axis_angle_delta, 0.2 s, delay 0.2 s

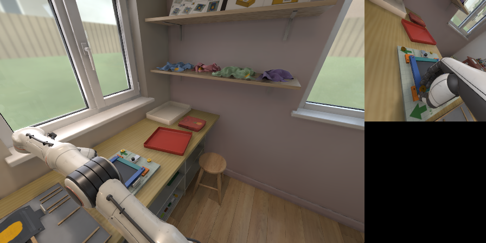R 705 98 865, 0 0 -100, -37 -93 0, 19, tips 21 45 176, 33 84 178, 9 85 176, -14 57 92, -30 56 82. Base. Camera 9 96 1452, 64 -59 -49, -68 -73 0

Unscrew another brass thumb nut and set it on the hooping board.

position: 0.0 -0.1 0.0; rotation: -0.01 0.01 1.00 8.5; gripper: 0.3; thumb: 0.1 1.1 -0.3; index: -0.1 -0.6 -0.2; middle: 0.0 -0.3 -0.1; ring: 0.0 0.0 -0.6; little: 0.2 0.2 -0.5
base: 0.0 0.0 0.0
